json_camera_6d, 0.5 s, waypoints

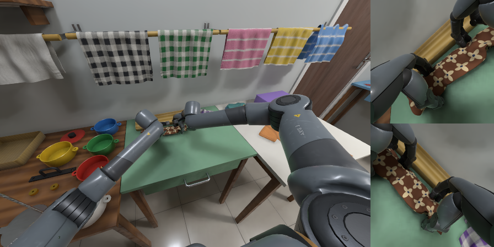R -39 29 777, -3 76 65, -51 -57 65, 57, tips 17 11 123, 27 84 125, 6 83 124, -13 40 67. L -173 59 741, 0 76 66, 21 64 -74, 63, tips 17 -8 124, 27 -88 124, 6 -88 124, -13 -40 67. Base. Head -17 40. Camera 1319, 0 -77 -64
{"right": {"position": [-0.039, 0.029, 0.777], "rotation": [-0.859, 0.312, -0.406, -0.512, -0.566, 0.647], "gripper": 0.057, "thumb": [0.017, 0.011, 0.123], "index": [0.027, 0.084, 0.125], "middle": [0.006, 0.083, 0.124], "ring": [-0.013, 0.040, 0.067]}, "left": {"position": [-0.173, 0.059, 0.741], "rotation": [0.979, -0.134, 0.157, 0.206, 0.641, -0.739], "gripper": 0.063, "thumb": [0.017, -0.008, 0.124], "index": [0.027, -0.088, 0.124], "middle": [0.006, -0.088, 0.124], "ring": [-0.013, -0.040, 0.067]}, "base": [0.000, 0.000, 0.000], "head": [-0.302, 0.699]}

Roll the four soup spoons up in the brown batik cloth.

{"right": {"position": [-0.038, 0.031, 0.779], "rotation": [-0.859, 0.313, -0.405, -0.511, -0.561, 0.651], "gripper": 0.037, "thumb": [0.017, 0.025, 0.122], "index": [0.026, 0.077, 0.124], "middle": [0.006, 0.076, 0.123], "ring": [-0.013, 0.040, 0.064]}, "left": {"position": [-0.173, 0.060, 0.743], "rotation": [0.978, -0.134, 0.157, 0.207, 0.637, -0.742], "gripper": 0.038, "thumb": [0.017, -0.023, 0.123], "index": [0.026, -0.077, 0.124], "middle": [0.006, -0.078, 0.124], "ring": [-0.013, -0.040, 0.062]}, "base": [0.000, 0.000, 0.000], "head": [-0.302, 0.699]}
